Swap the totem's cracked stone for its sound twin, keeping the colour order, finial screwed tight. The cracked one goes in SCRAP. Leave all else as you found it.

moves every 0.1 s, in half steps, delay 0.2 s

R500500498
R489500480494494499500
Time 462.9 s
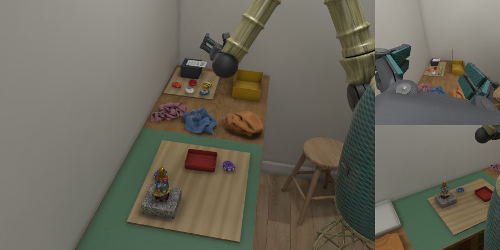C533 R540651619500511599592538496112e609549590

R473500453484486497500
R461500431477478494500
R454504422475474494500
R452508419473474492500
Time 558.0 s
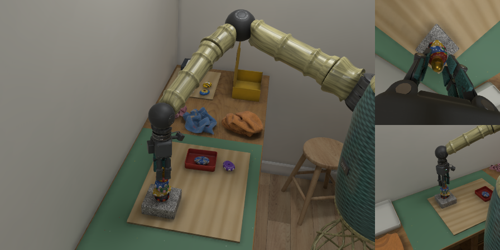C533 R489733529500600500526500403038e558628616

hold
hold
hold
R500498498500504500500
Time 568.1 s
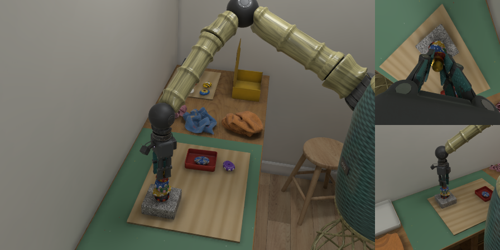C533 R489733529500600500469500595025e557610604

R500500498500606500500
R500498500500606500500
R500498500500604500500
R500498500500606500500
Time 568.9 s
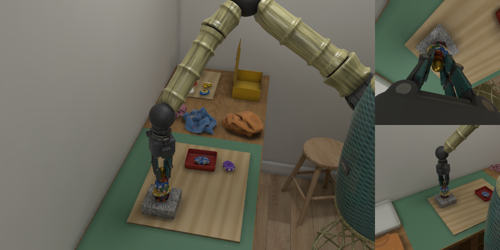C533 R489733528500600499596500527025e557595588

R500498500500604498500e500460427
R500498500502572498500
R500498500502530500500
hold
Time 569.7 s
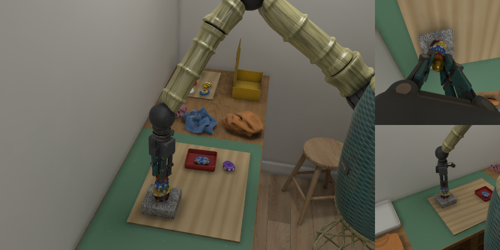C533 R489733528500600500578500437024e557585571

R500498500500500500500
R500500500500488500500
R500500500500446500500
R502500498500408500500
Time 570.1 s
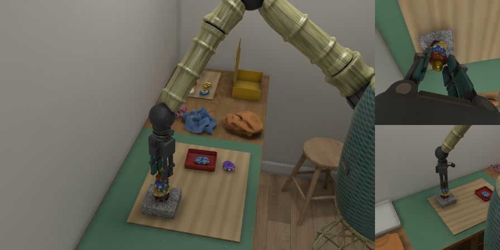C533 R489733528500600500578500437038e557585571

R502500500500396500500
R500502500500396500500
R498500498500394500500
R500500498500392500500
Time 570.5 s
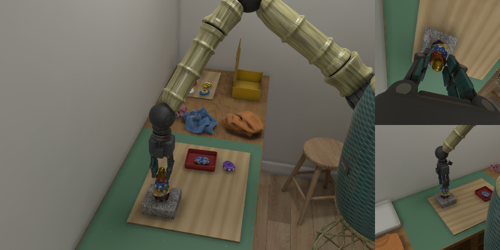C533 R489733529500600500600500491038e557591582

R502500500500394500500
R502500498500394500500
R500500498500394500500
R500500498500394500500
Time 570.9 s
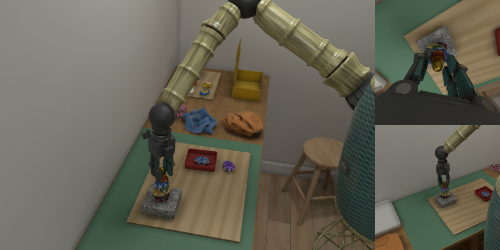C533 R489733529500600500575500566038e556600594

R500500498500394500500
R500500500500394500500
R500500500500396500500
R500500500500400500500
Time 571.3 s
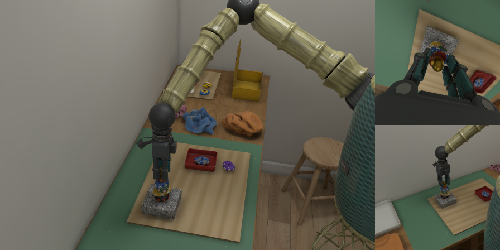C533 R489733528500600500503500600038e557608602

R500500498500400500500
R502500498500400500500
R502500498500398500500
R500500498500398500500
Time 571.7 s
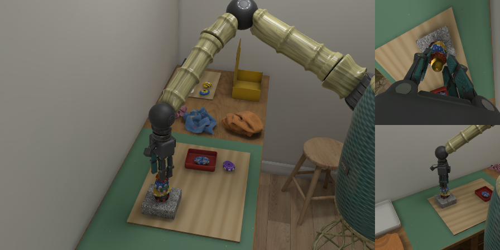C533 R489733529500600500431500573038e557615608

R500500498500398500500
R500500500500398500500
R500500500500398500500
R500500500500398500500
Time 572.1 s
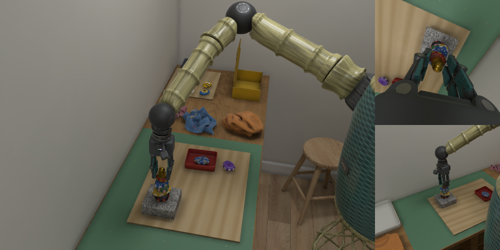C533 R489733528500600500400500504038e557620611

R500500498500398500500
R500500498502398500500
R500498498500398500500
R500498498500400500500
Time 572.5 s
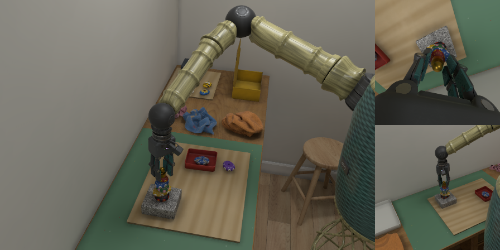C533 R489733529500600500426500432038e558624614

R500500500500398500500
R500500500500398500500
R502500500500418500500
R502500498500460500500
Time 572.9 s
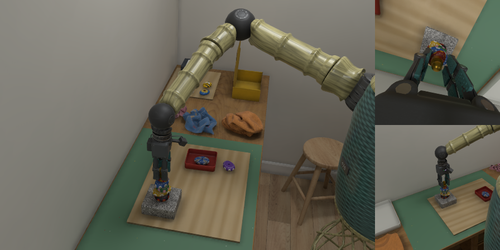C533 R489733528500600500485500401038e558628615

R500500498500490500500
hold
hold
R502500500500500500477
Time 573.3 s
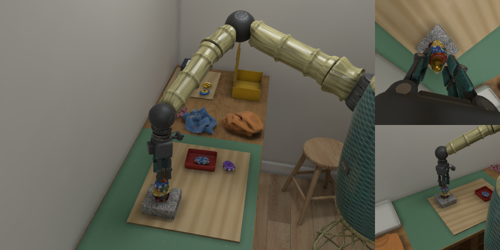C533 R489733528500600500532500405038e558629616

hold
hold
hold
R500498498500520500500
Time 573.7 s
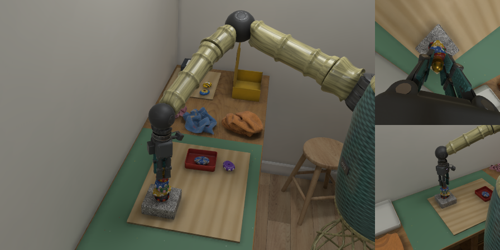C533 R489733529500600500532500405025e558629616

R500498498500560500500
R500498498500590500500
R500498498500600500500
R500498498500602500500
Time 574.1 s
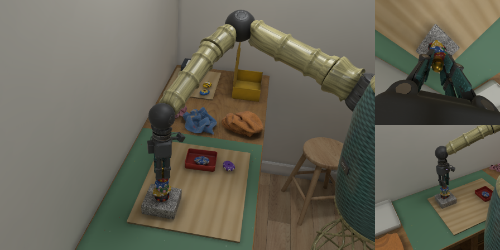C533 R489733529500600500512500401025e558628616

R500498498500602500500
R500498498500600500500
R500498498500600500500
R500498498500602500500
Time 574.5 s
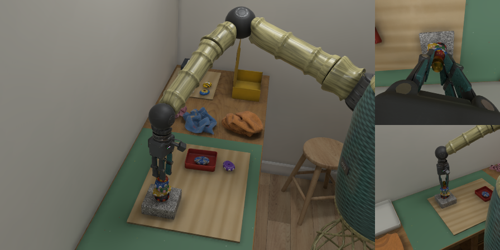C533 R489733529500600500439500421025e558625614

R500500500500602500500
R500500500500602500500
R500500500500602500500
R500500498500602500500
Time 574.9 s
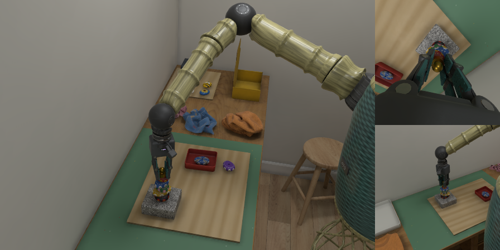C533 R489733528500600500401500486025e557620611

R502500498500600500500
R502500498500600500500
R502500500500602500500
R502500498500600500500
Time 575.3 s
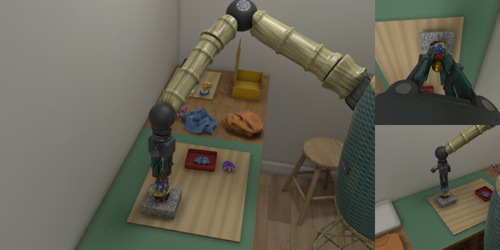C533 R489733528500600500419500559025e557615608

R502500498500602500500
R502500498500606500500
R502500498500606500500
R502498498500606500500
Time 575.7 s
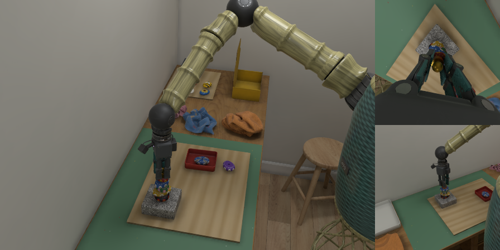C533 R489733528500600500484500599025e557609603

R502498498500606500500
R500498498500606500500
R500498498500606500500
R500498498500606500500
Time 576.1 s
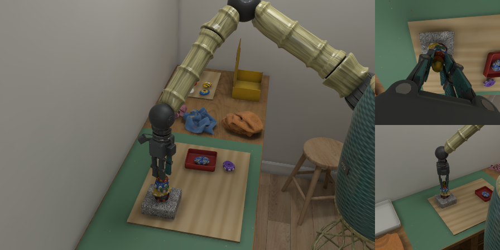C533 R489733529500600500561500579025e556602597

R500498498500606500500
R500498498500606500500
R500498498500606500500
R500498500502606500500
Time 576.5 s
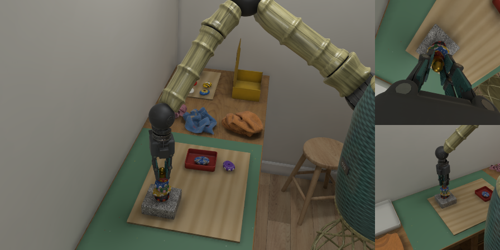C533 R489734528500600500598500521025e556595588

R500498500502578500500
R498498500502534500500
hold
R500498500500500500500
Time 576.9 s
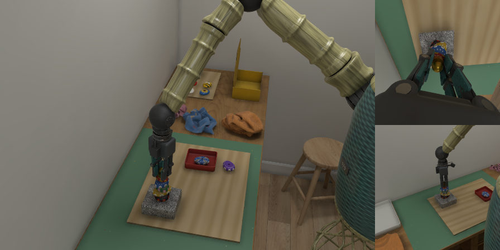C533 R489734528500600500581500441025e556587576

hold
R500498500500498500513
hold
R500498500
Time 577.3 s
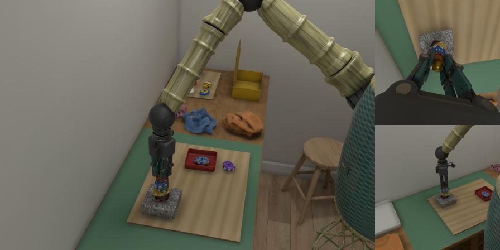C533 R489734528500600500579500438025e556587575

hold
hold
R500500498500472500500
R500500498500428500500
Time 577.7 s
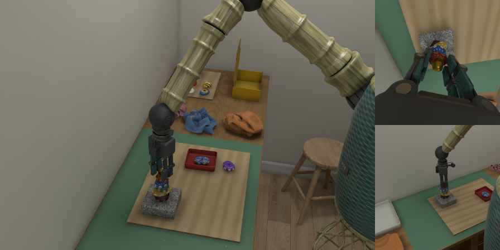C533 R489733528500600500579500439038e556587575

R500500500500402500500
R500500502500396500500
R500500498500394500500e500536551
R502500498500394500500
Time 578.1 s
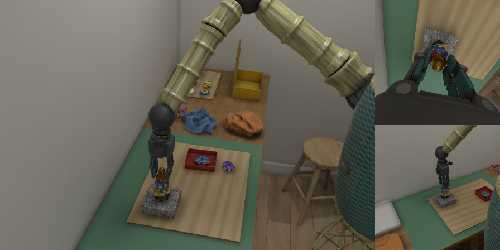C533 R489733529500600500600500490038e556592583

R502500498500394500500
R500502500500394500500
R500500500500396500500
R500500498500394500500
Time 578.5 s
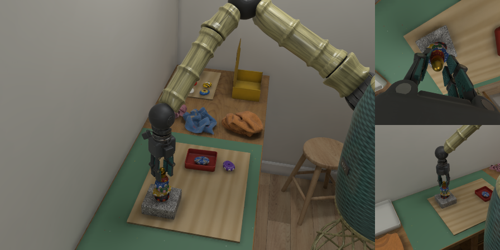C533 R489733528500600500581500558038e556600594

R501500496500394500500
R502500498500396500500
R500500500500398500500
R500500500500398500500
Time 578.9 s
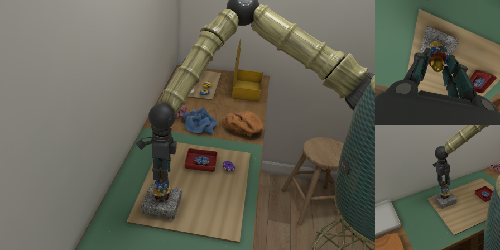C533 R489733528500600500513500599038e556608602

R500500498500398500500
R502500498500398500500
R500500498500398500500
R500500500500398500500
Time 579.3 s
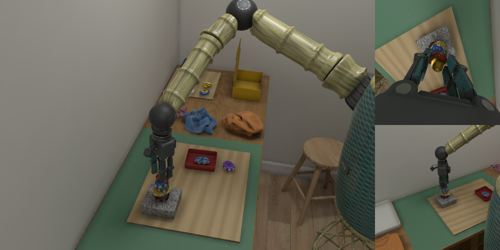C533 R489733528500600500432500574038e557615607

R500500500500400500500
R500498500500400500500
R502500498500398498500
R500500498500400500500
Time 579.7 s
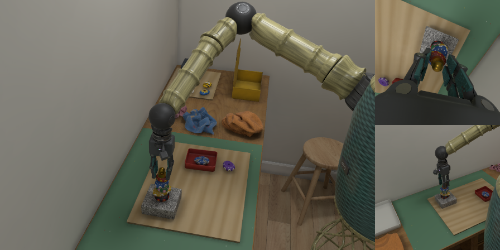C533 R489733529500600500401500515038e557620611

R500500498500400500500
R500500500500400500500
R500500498500398500500
R500500498500400500500
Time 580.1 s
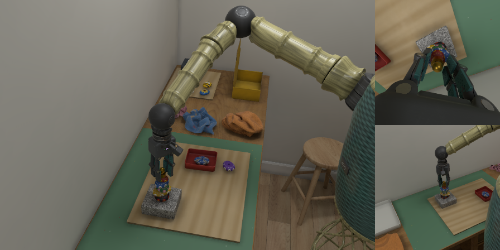C533 R489733528500600500425500433038e557624613

R500500498500398500500
R500498500500398500500
R500500500500400500500
R500500500500400500500
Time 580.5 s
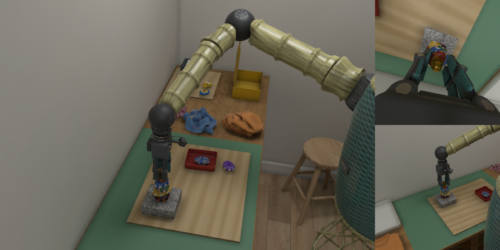C533 R489733528500600500493500400038e558628615

R502500498500400500500
R502500498500430500500
R500500498500472502500
hold
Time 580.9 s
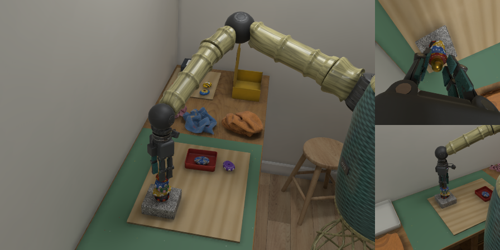C533 R489734528501600500562499422038e558631617

R500498500
hold
hold
R500500498500500500477
hold
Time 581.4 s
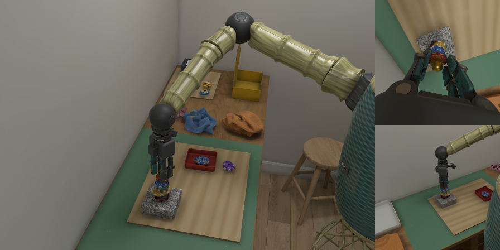C533 R489733529500600500567500425038e558631617

hold
hold
R500498498500512500500
R500498498500552500500
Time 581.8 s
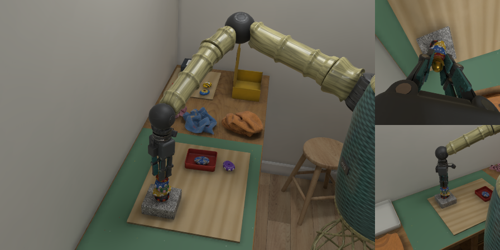C533 R489733529500600500567500425025e558631617

R500498498500586500500
R500498498500598500500
R500498498500602500500
R500498498500602500500
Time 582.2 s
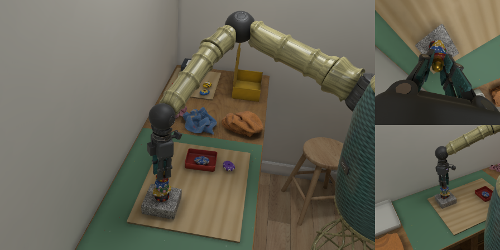C533 R489733529500600500536500407024e558629616

R500498498500600500500
R500498498500602500500
R500498498500602500500
R500498498500602500500
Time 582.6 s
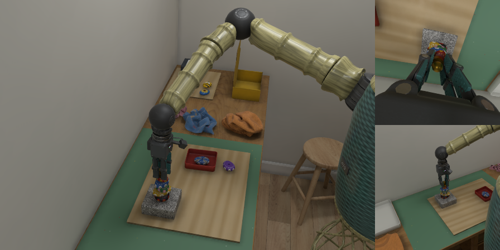C533 R489734529500600500460500408024e557626614

R500500498498602500500
R500500498498602500500e501492496
R500500498500602500500
R500500498500602500500
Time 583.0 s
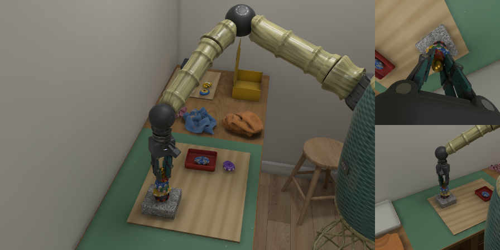C533 R489734529500600500407500463024e557622612

R500500498500600500500
R500500498500602500500
R500500498500602500500
R500500498500602500500
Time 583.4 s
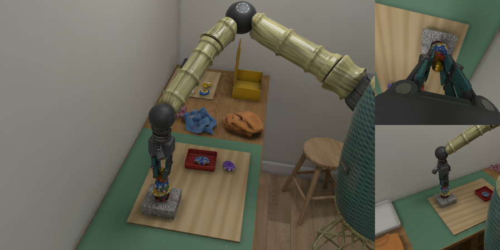C533 R489734529500600500408500539024e557618610

R500498498500602500500
R500498498500602500500
R500498498500600500500
R500498498500600500500
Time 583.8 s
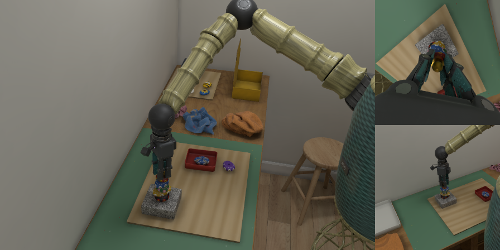C533 R489734528500600500462500592024e557613606

R500498498500604500500
R500498498500606500500
R500498498500606500500
R500498500500608500500
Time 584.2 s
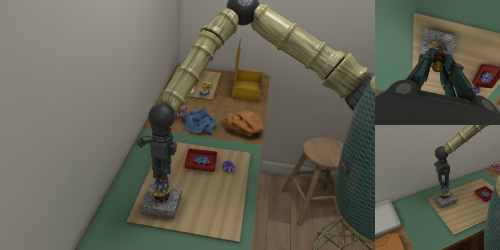C533 R489734528500600500538500592024e556607600

R500498500500606500500
R500498500502602500500
R500498500502586500500
R500498500502566500500
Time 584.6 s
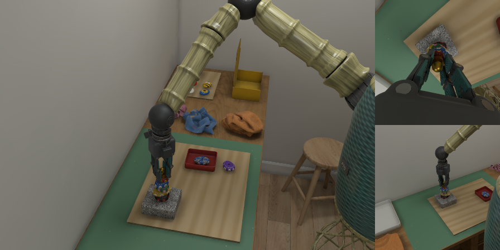C533 R489734528500600499593500537024e556599593

R500498500500554500500
R500498500500544500500
R500498500500526500500
hold
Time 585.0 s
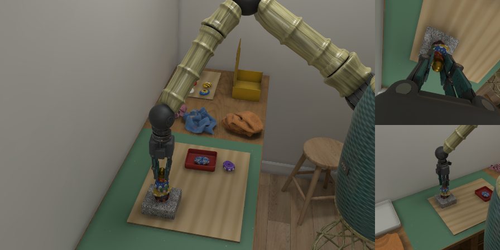C533 R489734528500600500599500486025e556594586

hold
R500498500500508500525
hold
hold
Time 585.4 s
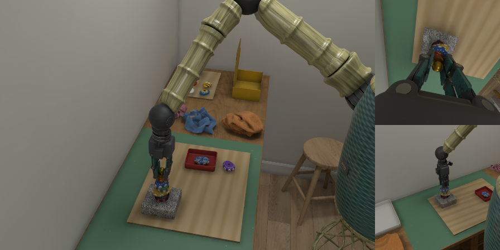C533 R489734528500600500598500478025e556593585

hold
hold
hold
R500470498
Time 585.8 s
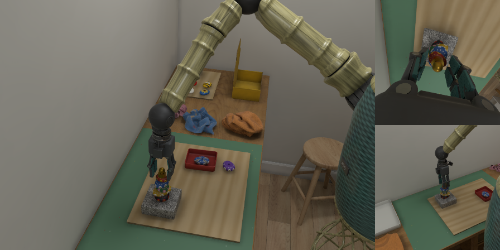C533 R489734529500600500597500475050e556592584

R502440498502498502500
R508432499503488509500
R514442500504478515500
R522452502505474519500
